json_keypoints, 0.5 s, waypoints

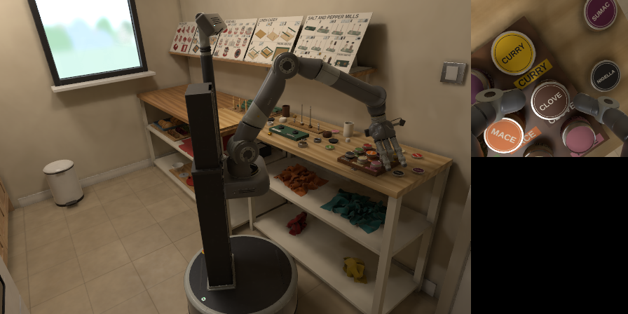R 688 -33 44, 24 -10 -96, -13 -99 7, 53, tips 0 -39 162, 30 120 161, 0 37 164, -30 118 162. Base. Camera 3 -1243 675, 2 91 -42, 100 -5 -8
{"arm": {"points": [658.5, -21.2, 159.4, 692.8, 3.2, 41.2, 683.0, -69.4, 46.1], "thumb": [0.0, -39.3, 162.3], "index": [30.3, 120.4, 160.9], "middle": [0.0, 37.4, 163.8], "ring": [-30.3, 118.5, 161.9]}, "base": [0.0, 0.0, 0.000]}

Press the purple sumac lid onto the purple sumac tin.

{"arm": {"points": [674.9, -36.6, 183.1, 705.5, -9.1, 64.5, 701.0, -82.3, 69.2], "thumb": [0.0, -38.8, 161.7], "index": [30.3, 125.4, 156.9], "middle": [0.0, 37.6, 163.7], "ring": [-30.3, 124.5, 156.9]}, "base": [0.1, 0.0, 0.000]}
